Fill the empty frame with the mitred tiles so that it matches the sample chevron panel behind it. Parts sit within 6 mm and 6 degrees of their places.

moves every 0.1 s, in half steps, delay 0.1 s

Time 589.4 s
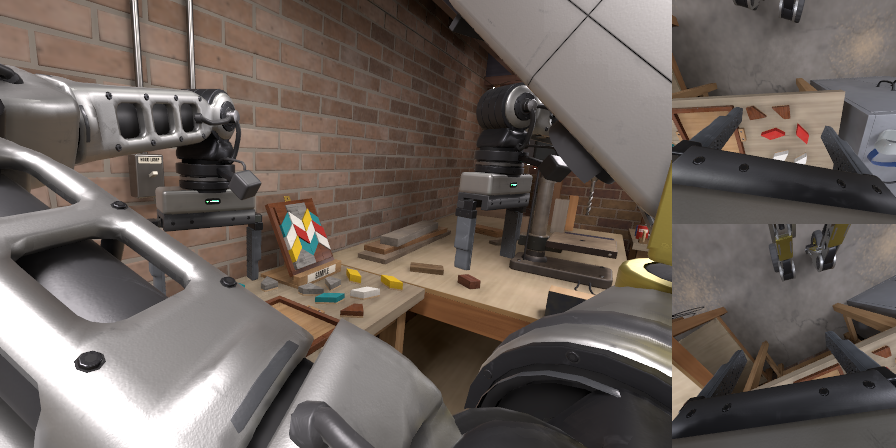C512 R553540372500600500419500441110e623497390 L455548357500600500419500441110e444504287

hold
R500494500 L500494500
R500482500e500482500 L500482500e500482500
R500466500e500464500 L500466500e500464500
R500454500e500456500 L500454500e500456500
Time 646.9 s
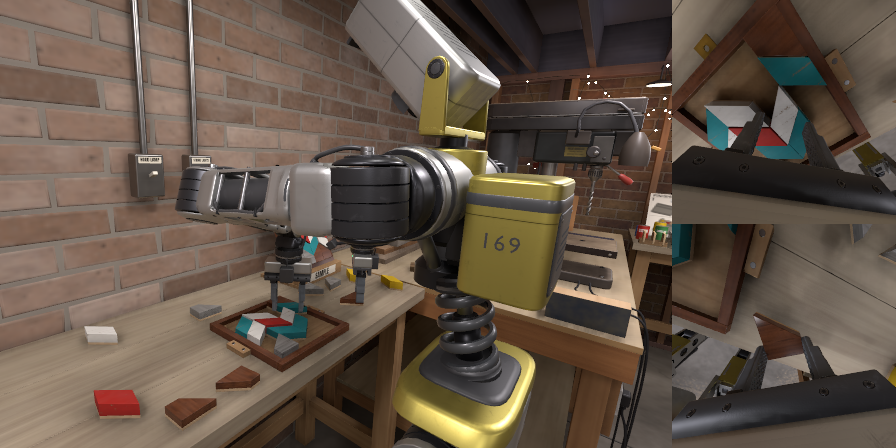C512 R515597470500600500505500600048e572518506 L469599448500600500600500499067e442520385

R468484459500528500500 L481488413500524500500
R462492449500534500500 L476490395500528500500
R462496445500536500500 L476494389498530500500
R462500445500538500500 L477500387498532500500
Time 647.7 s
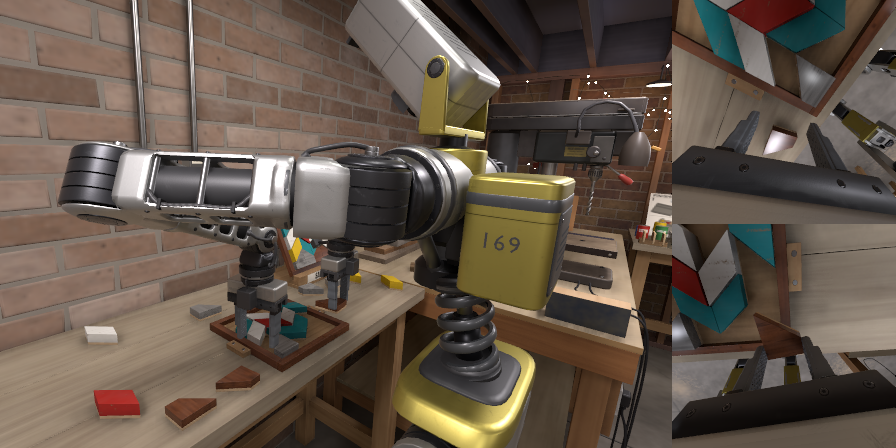C512 R500596450500600500551500586048e548521502 L459598405500600500591500459067e431514348

R483508477500518502500 L490506448498514500500
R489504486500510502500 L493504470498508500500
R496502494 L498502488
hold
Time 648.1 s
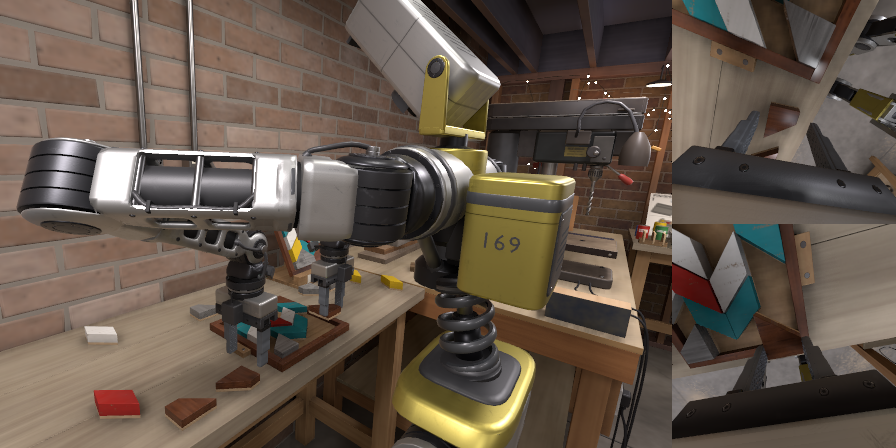C512 R496597445500600500561500579048e541524499 L457599395500600500587500450067e431514335

hold
R500500500
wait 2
L498500500
hold
L498500500
hold
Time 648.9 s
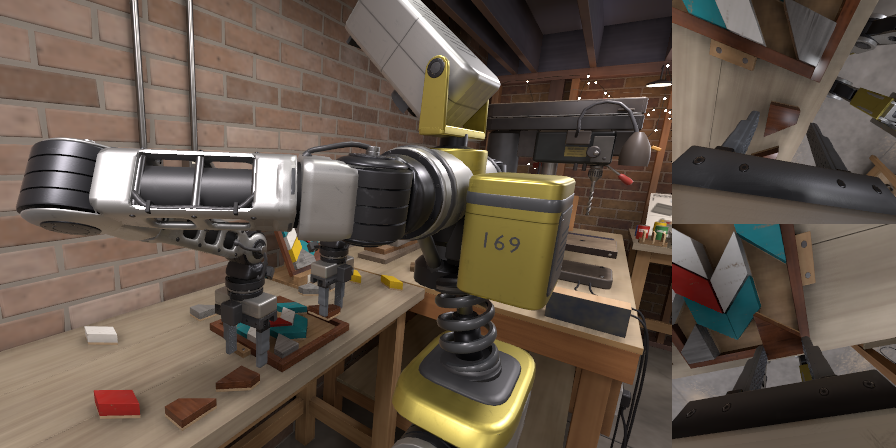C512 R496597445500600500561500580048e541524498 L457599395500600500587500450067e431514335

hold
R500512502 L500506500
R500522502500502500500 L500514500500502500500
R500520502 L500520500
R500512500 L500524500500502500500
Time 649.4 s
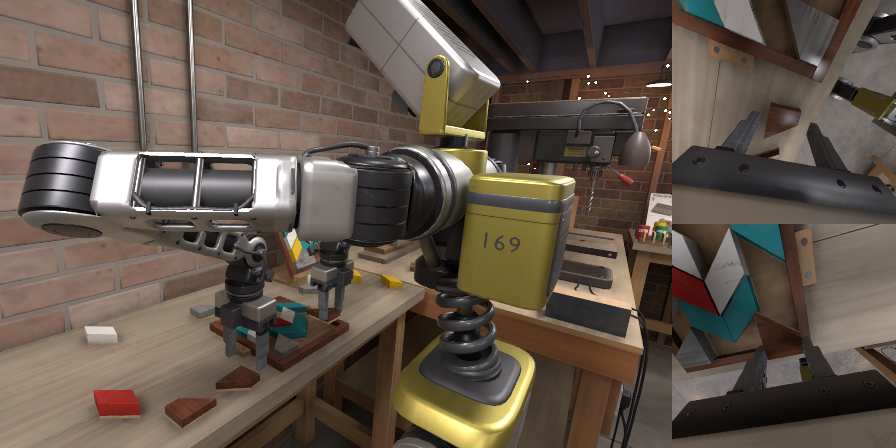C512 R496600445500600500561500579048e541526498 L457602395500600500586500450067e431515335

R500512500 L500524500
R498518500e494504496 L500522500
R500522500 L500516500
R502522500 L500510500
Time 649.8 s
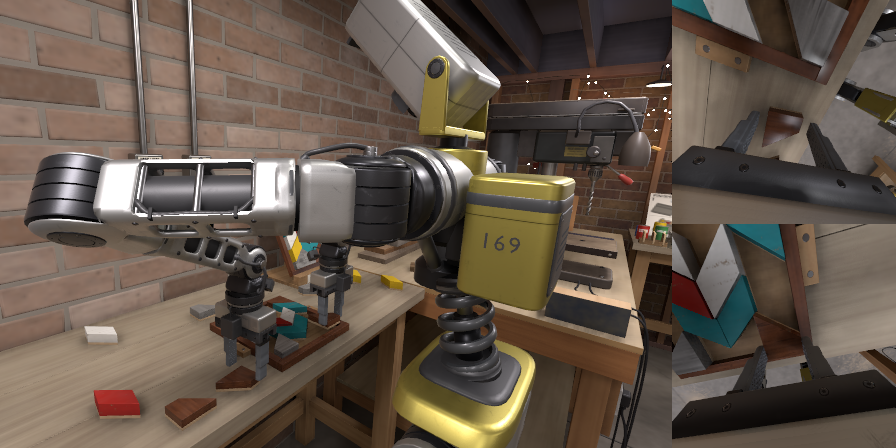C512 R496604445500600500561500579048e541527498 L457606395500600500586500449067e431518337

R504516500 L500506500
R502506500500500500510 L500504500500500500478
R500502500500500500504
hold
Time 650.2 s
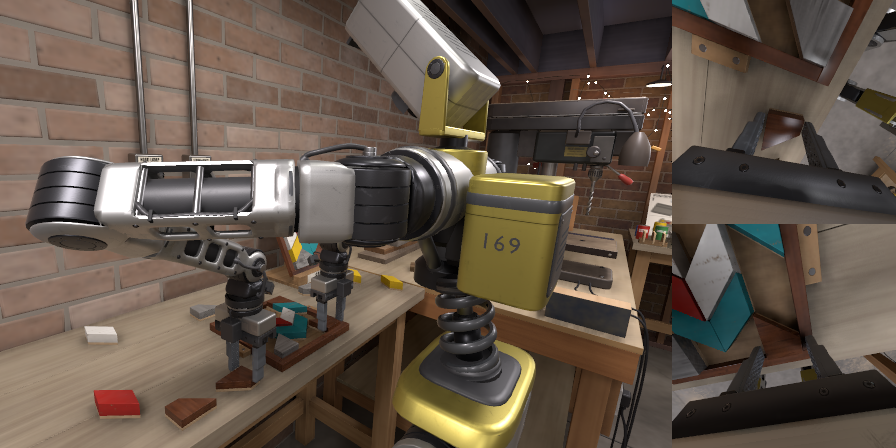C512 R497606445500600500561500579058e541529497 L457607395500600500586500449049e431518337

hold
R500498498 L500498500
R500490498 L500486500500500500495
R500480500 L500470500
R502472504500498500500 L502456502500502500500e500472494
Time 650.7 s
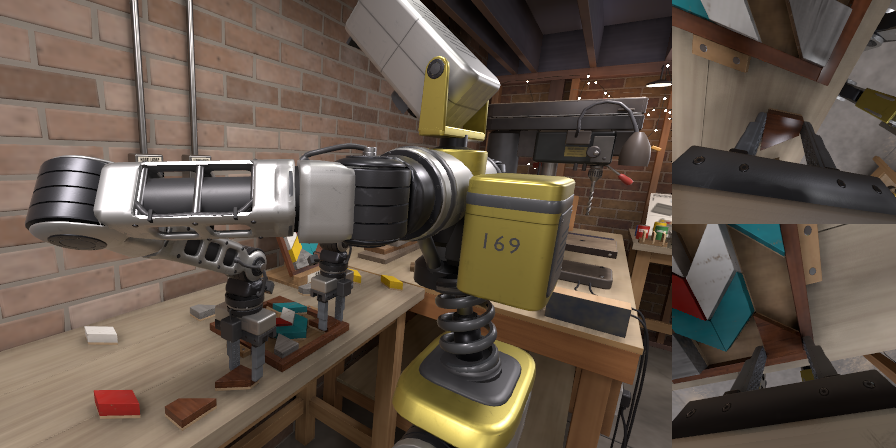C512 R497606445500600500561500579052e541528497 L457606395500600500586500449049e431518336

R500468512500494500514e504486502 L504450506500506500500e500468498
R499472532500480500500e523478515 L515458517500520500500
R500480558500464498500e537474521 L525472529500536500500
R501484584500450498500e551468524 L534482543500552500500
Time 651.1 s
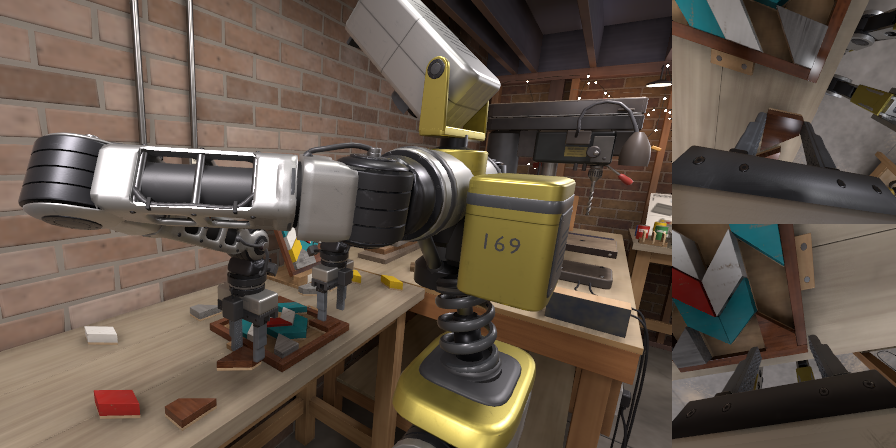C512 R497599448500600500555500583066e543524500 L458597396500600500582500443049e431512337

R502490600498440500500e561472524 L542492550500562500500
R500492608500436500500 L546494554500566500500
R500494608500434500500 L546496554500566500500
R500496608500432500500 L544498554500566500500
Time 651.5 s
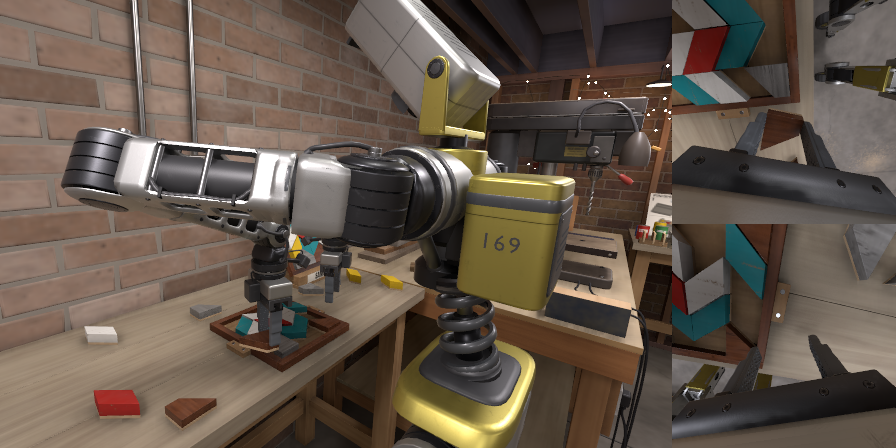C512 R497597469500600500516500599066e555518504 L467594407500600500549500413049e431510352

R500498608500432500500 L544500554500568500500
R500502608500434500500 L546500554500568500500
R500504608500434500500 L546502554502566500500
R500508608502432500500 L544506554500566498500
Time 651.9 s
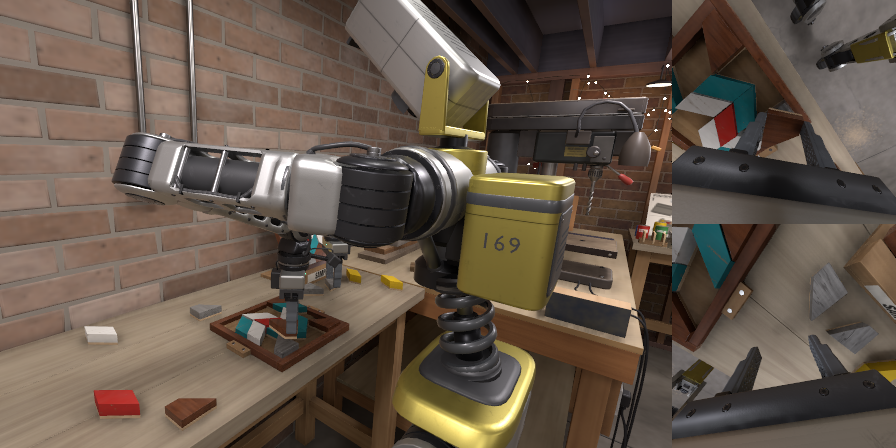C512 R497596496501600499460501592066e564517506 L478594420499600500493500400049e436511372

R500510604502434502500 L544506552500566498500e531502565
R502510590500442500500 L538510547502558500500
R501508574500454500500 L531512537502546500500
R498506548502468500500 L521508523500532500500
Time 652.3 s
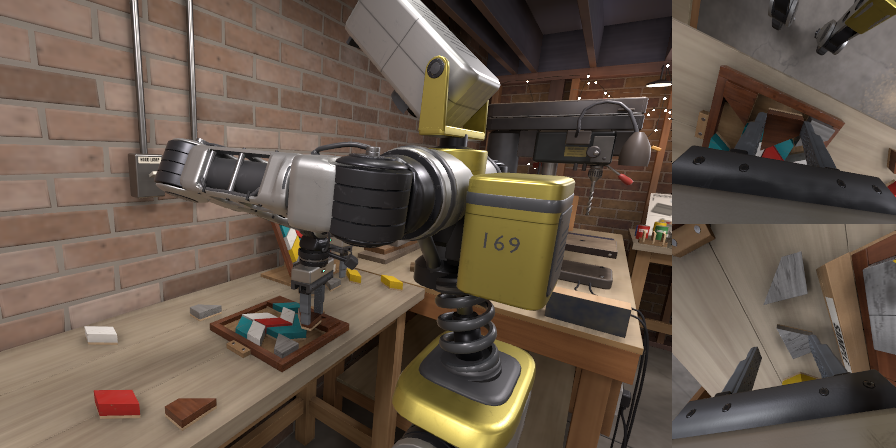C512 R497598516500600499427501568066e564519506 L487595430500600500453500412049e441512382

R499504528502480500500 L511504514500518500500
R501500514 L504502506500508500500
L502500502
hold
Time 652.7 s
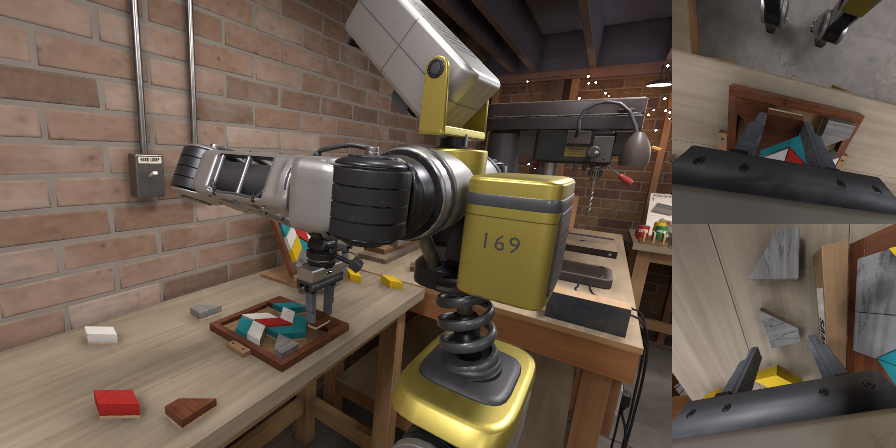C512 R497599523501600500416501555066e563520506 L490596434500600500439500421049e443513387

hold
R500504498 L500510500
R500510498 L500522498
R500514498500498500500 L502522498
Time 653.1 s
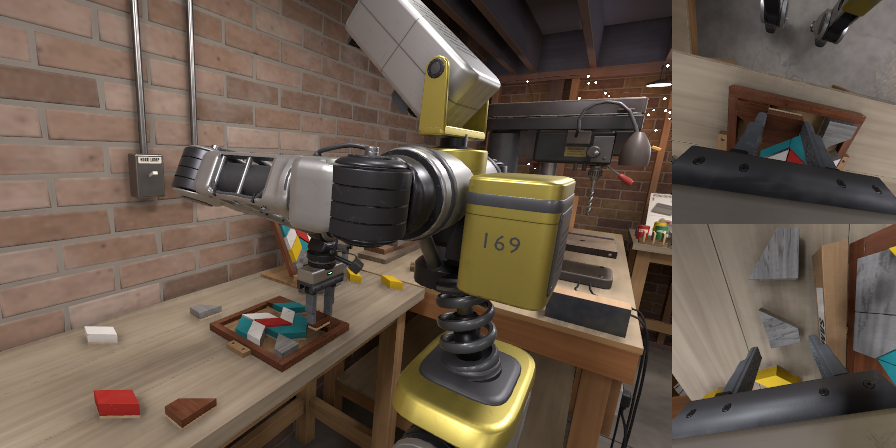C512 R497600523500600500416500555066e563520506 L490598434500600500439500421049e444513387

R500516500 L500516500
R500518500 L494512504
R500518500 L490512508
R500516500 L492510506
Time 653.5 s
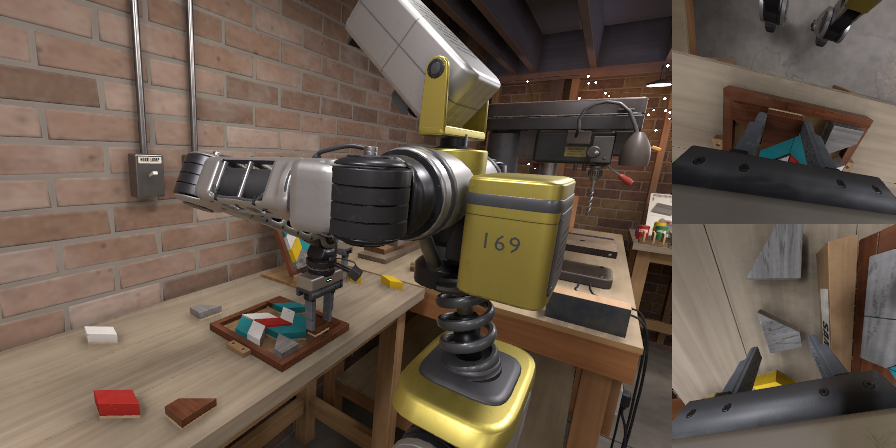C512 R497603523501600500416500554066e562522505 L489602434500600500439500421049e444516387

R500514500 L498508502
R500510500 L500510500
R500506500 L502512500
R500504500 L502508500
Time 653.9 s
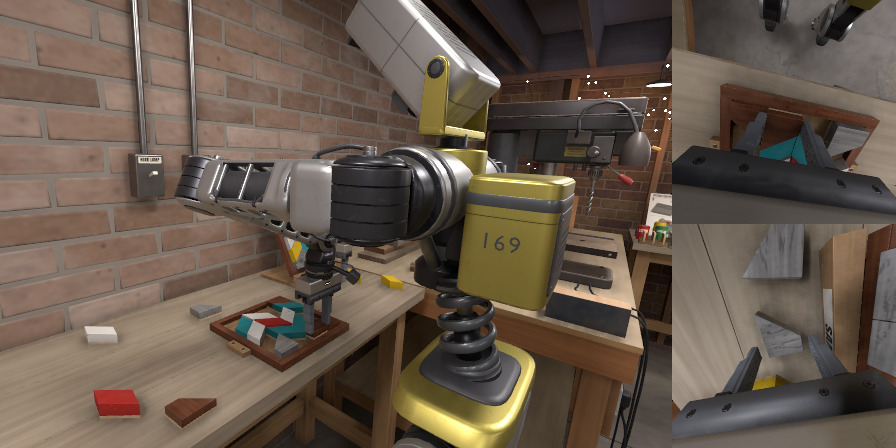C512 R497606523501600500416500554066e561523505 L489604435500600500439500421049e444517388

R500502500500500502478 L502504500502500500510
L500502500502500500504
hold
hold
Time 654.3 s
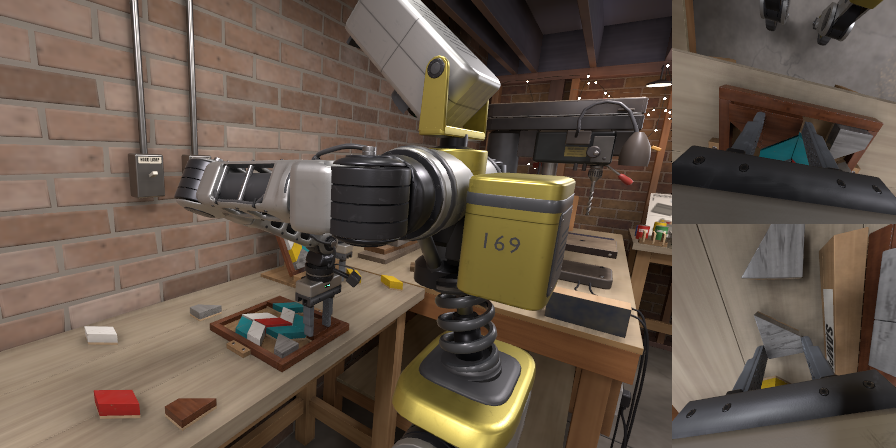C512 R497606523500600500416500554049e561523505 L489605435500600501439500421053e444518388

R500498500 L500498500
R500484500500500500495 L500492500
R500470500 L500486498
R500456496500502500500e508474504 L498478496500498500500
R500450488500506498500e506472504 L494474492500494500514
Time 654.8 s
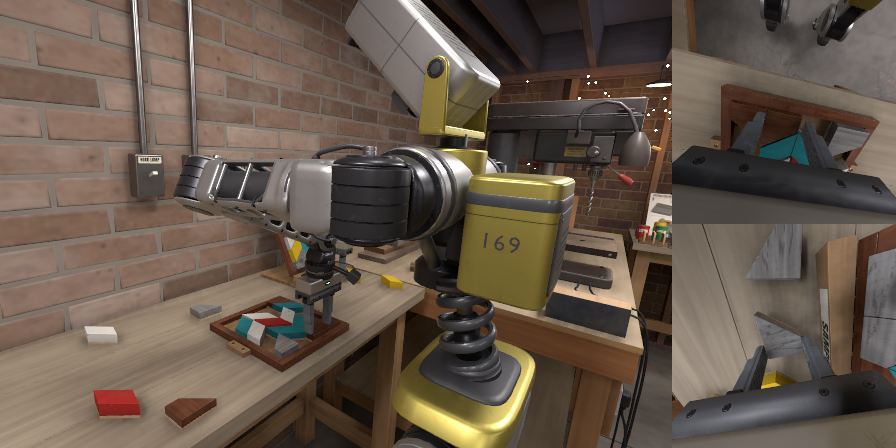C512 R497602523500600500416499554048e562522505 L489603435500600501439500421053e444517387

R495456464500518498500e506476502 L479476473500480500500
R491472436498530500500e506482502 L462482451498466500500
R486482408500542500500 L443486430500452500500
R484488391500552500500 L433490415500440500500
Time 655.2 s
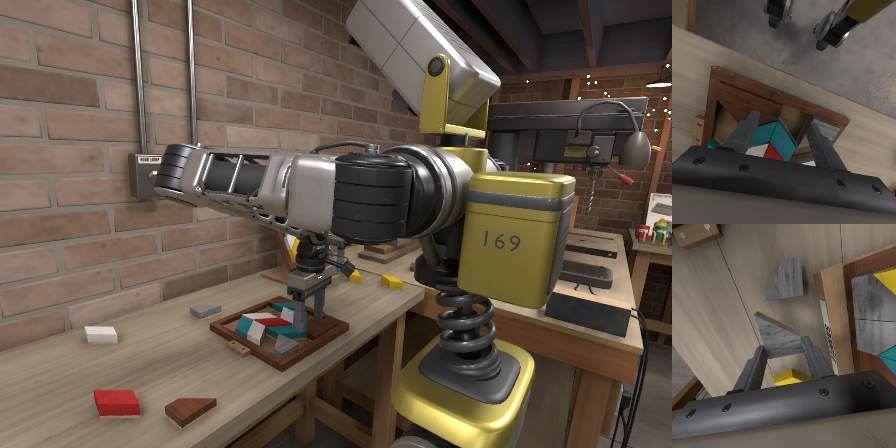C512 R496594513500600500427500568048e564516506 L483598427500600500456500410067e440513381

R481490383500558500500 L426490411500436500500
R483494381498558500500 L426494409498436500500e471484381
R483496381498558500500 L426498409498436500500
R481496381500558500500 L428500411500436500500
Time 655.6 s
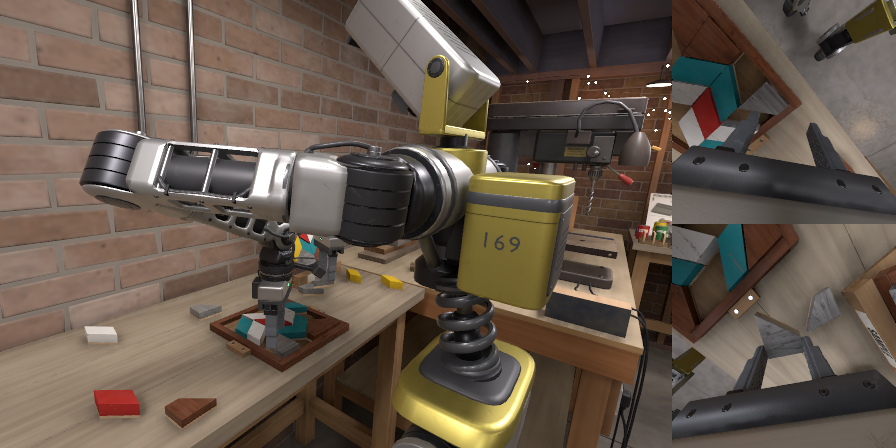C512 R491592484500600500466500594048e557515505 L464596405500600500510500400067e431510349

R483498381500558500500e437500482 L426502409500436500500
R483500381498558500500e433504477 L426504409500438500500
R483504381498558500500e425510469 L428508411498438500500e529518377
R483506381500558500500 L428510413498438500500
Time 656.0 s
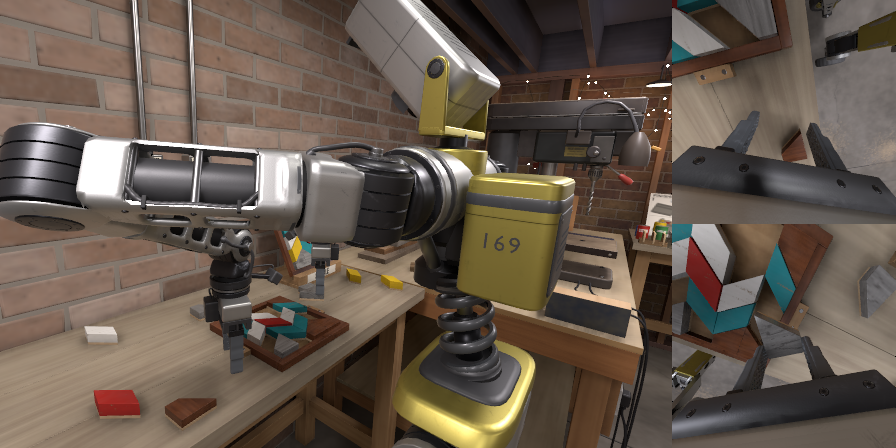C512 R488591460500600500504500600048e546515501 L450597387500600501550501413067e433511327

R483508383500558500500 L437512422498446500500
R483508385498558500500 L449508438500456500500
R486512400498550500500 L466506459500470500500
R487514420500540502500 L481504477498482500500
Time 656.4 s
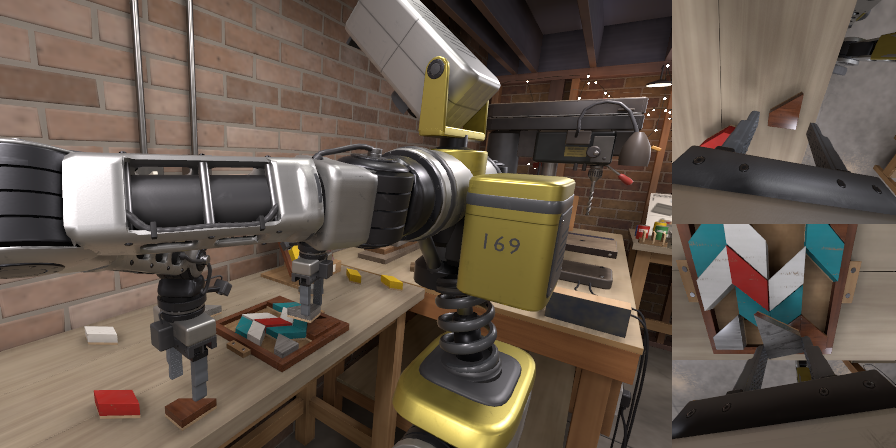C512 R484593435501600500545500589048e529519491 L438599371500600501579500439067e441514306

R492510446500528502500 L492502488
R495504468498516500500
R497502486 L500500500500500502500
R500500498500502500500
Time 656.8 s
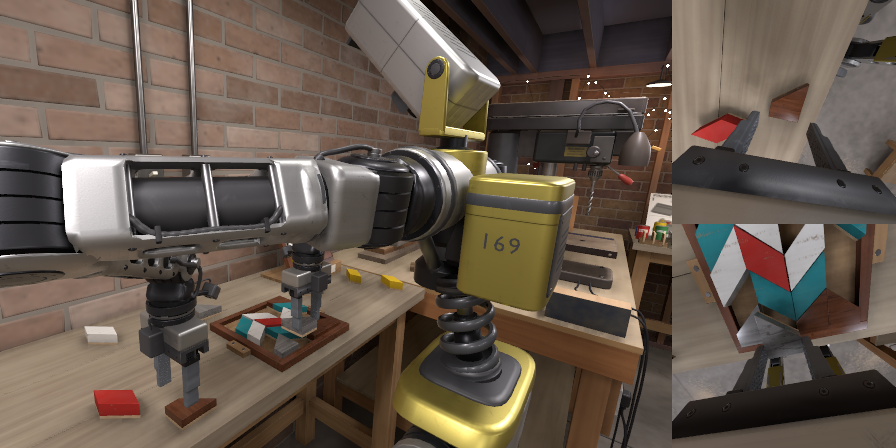C512 R483595424500600500560500580048e520523484 L436599369500600500582500443067e443515304

hold
R500500500
R500502500
R500510504 L502504502
R498520506 L502510502
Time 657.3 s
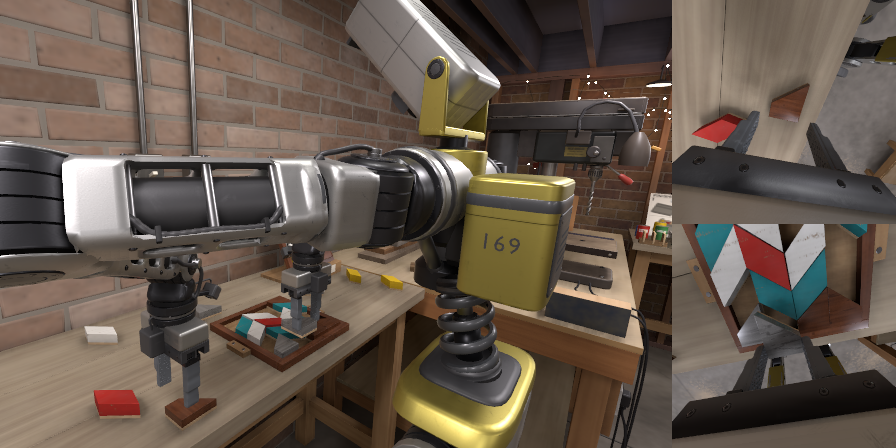C512 R483596424500600500561500579048e520524483 L436599369500600500582500443067e442515304

R494522504 L502516500
R492518500 L502520500
R492514502 L500522500
R494512504 L498522500
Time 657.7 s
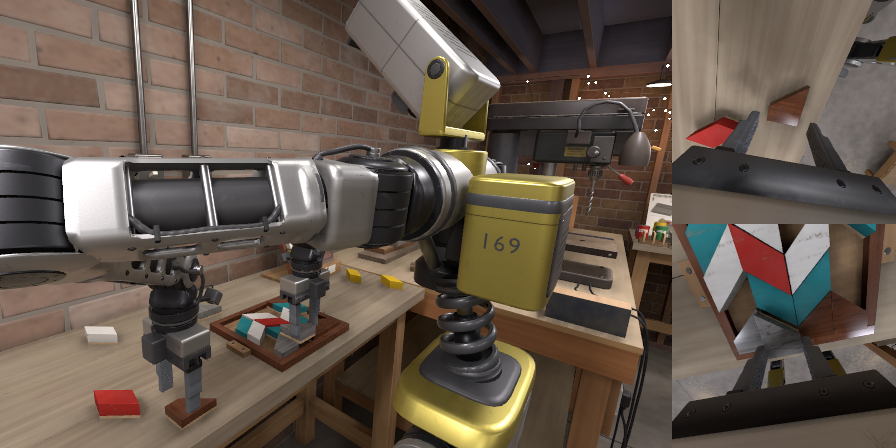C512 R482600425500600500561500579048e520526483 L437603369500600500582500443067e442516305

R498510502 L500520500
R500510500 L500516500
R500510500 L500512500
R500510500 L500508500
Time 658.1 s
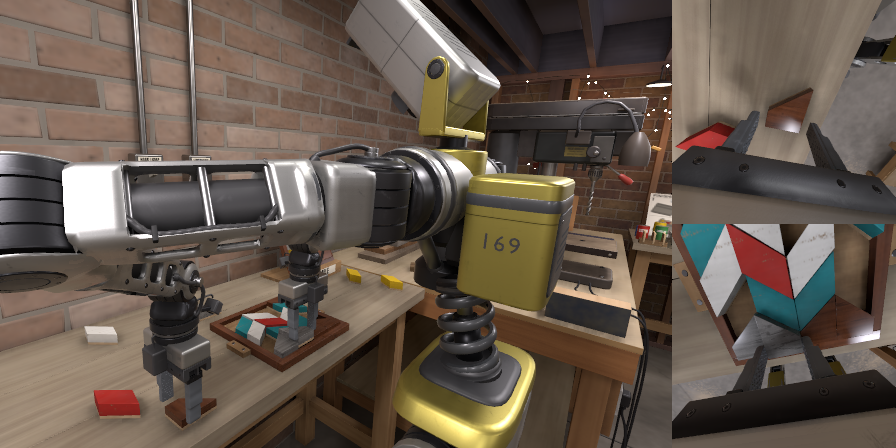C512 R481602425500600500561500579048e520527482 L437607369500600500582500443067e441517307

R502508500 L500504500
R502504500500502500510 L500502500500500500478
R500500500500502500504
hold
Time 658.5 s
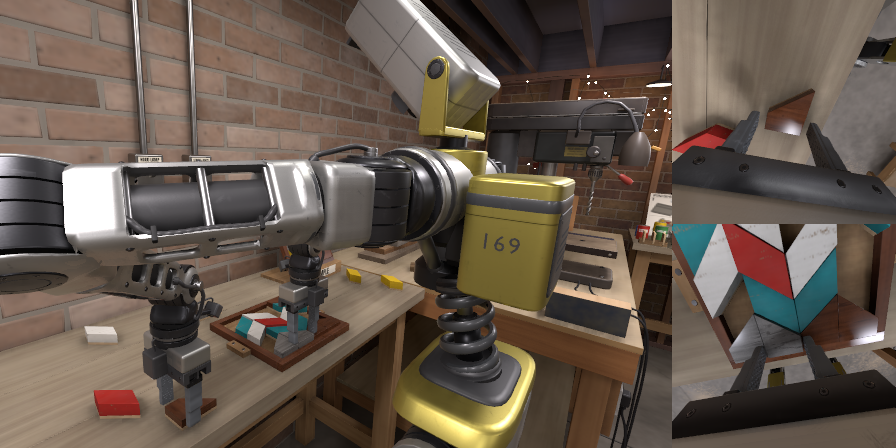C512 R481604425500600500561500579058e520528482 L437608369500600500582500443065e441517307

R500500500
L500498500
R500494500 L500486500500500500495
R500488502 L500470500
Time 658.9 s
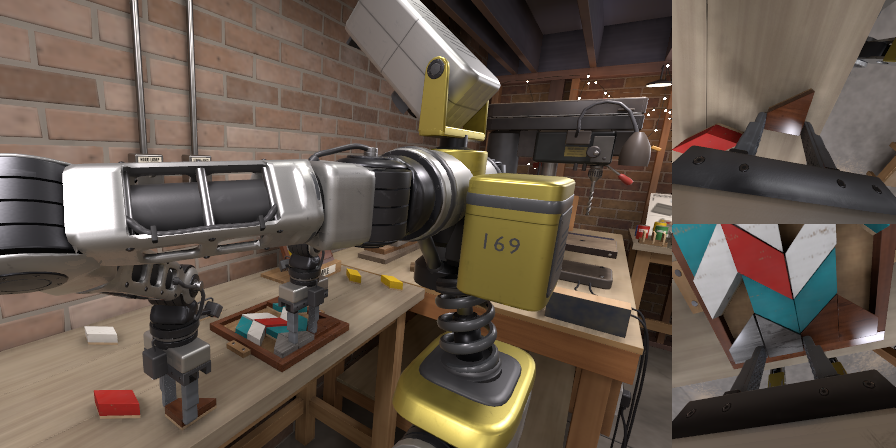C512 R481603425500600500561500579052e520528482 L437607369500600500582500443049e441517306

R502482504 L500456502
R506478508e504482508 L500448508500504500500
R519480527500504500500e521478525 L499458522500514498500
R532486551500508500500 L498472538500524498500
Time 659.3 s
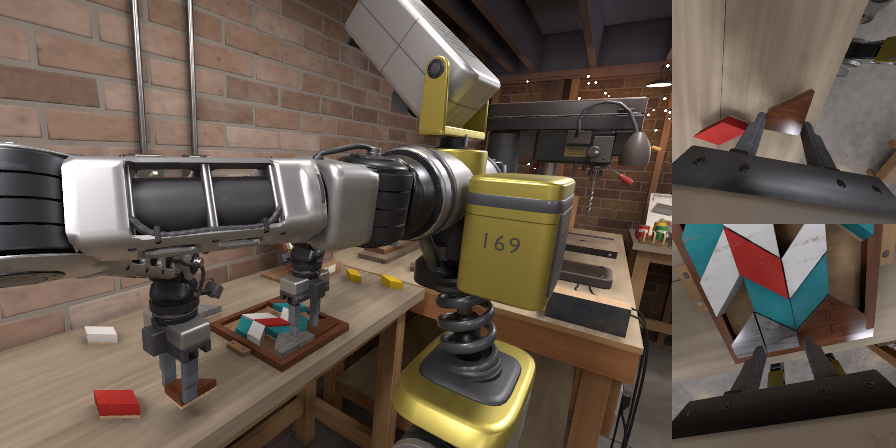C512 R483599428500600500562500578052e522524485 L436597372500600501579500439049e442514305

R547492574500512500500 L498484556500534500500
R558492590500514500500 L497490568500540502500
R562492596500514500500 L497492572500544500500
R562494596500514498500 L497492572500544500500
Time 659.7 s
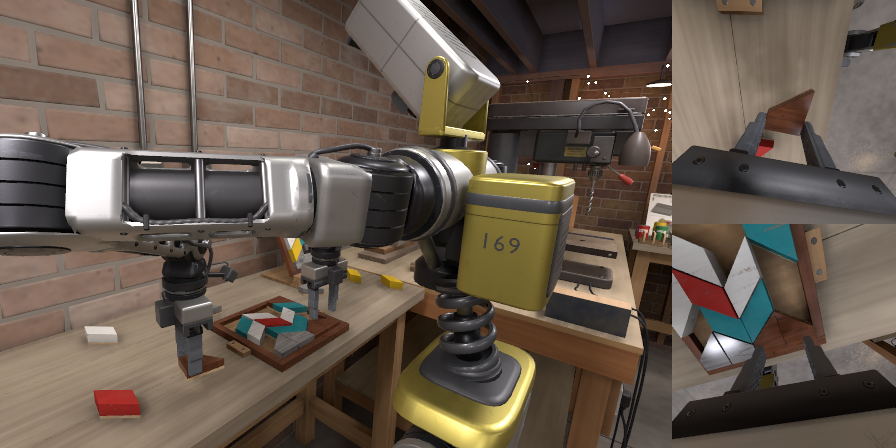C512 R493597444499600500569501573052e535522495 L436594384500600500562500421049e437513314

R562494594500514498500e606480542 L497494572500544500500
R564496594502514500500e607476532 L499496572500544500500
R562496594502514500500 L499496572502544500500
R562498596500514498500 L497498572502544500500
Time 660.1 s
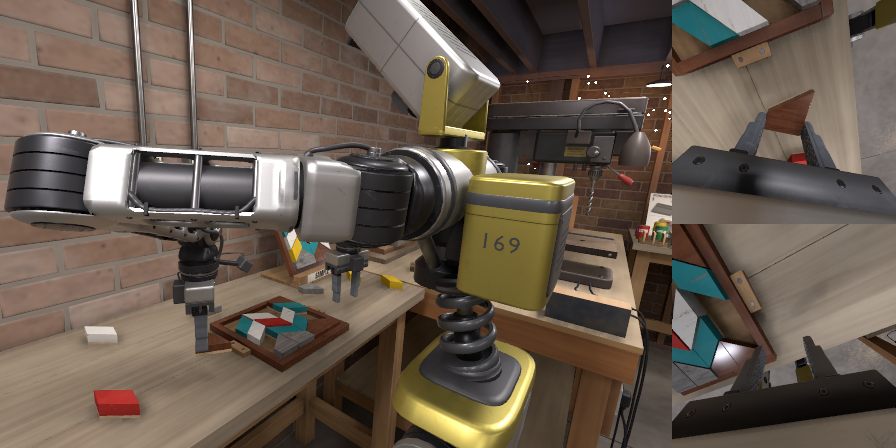C512 R509596468499600500577500564052e565517506 L435593402500600500527500404049e431512335

R562500596500514498500 L497500570502542500500
R562502596500514500500 L497500572500542502500
R562502594500516500500 L497502572500544502500
R562504594502516500500 L497502572502544500500
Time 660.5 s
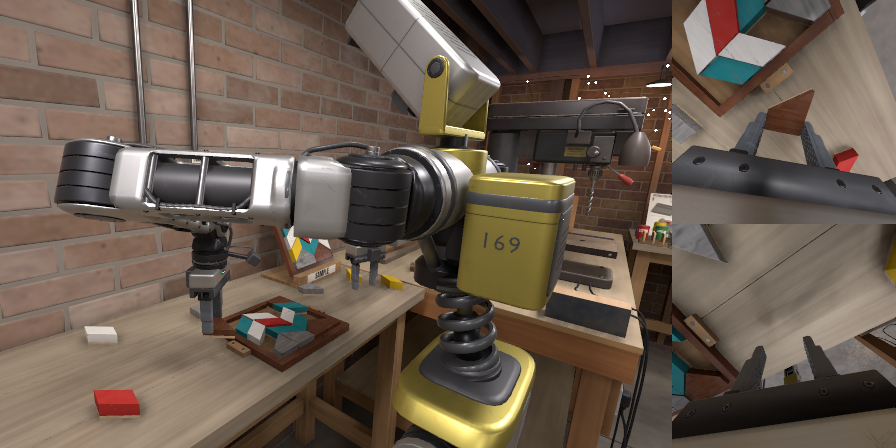C512 R523596489499600499584501554052e589516505 L435593418500600500494500400049e431513350

R560506596502514498500 L497504570502544500500
R562506596500514498500 L497506570500544500500
R562506596500514500500 L497506572500544502500
R562508594502514500500 L497508570500544500500
